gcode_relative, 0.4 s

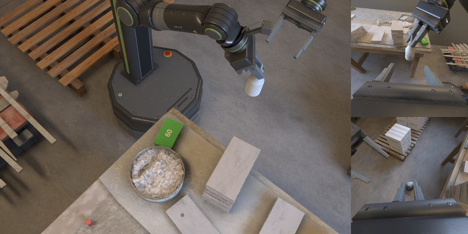R 578 -143 988, 51 35 -78, 57 -82 0, 19. L 578 -25 989, 1 -84 -54, -100 -1 -1, 81. Camera 768 -708 1698, -33 37 -87, 75 66 0

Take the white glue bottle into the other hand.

T1 G91 G1 X-0.1 Y27.8 Z1.1 A-0.1 B0.0 C3.6 S0.0
T2 G91 G1 X0.4 Y-12.4 Z-13.3 A-0.5 B0.5 C0.8 S80.9
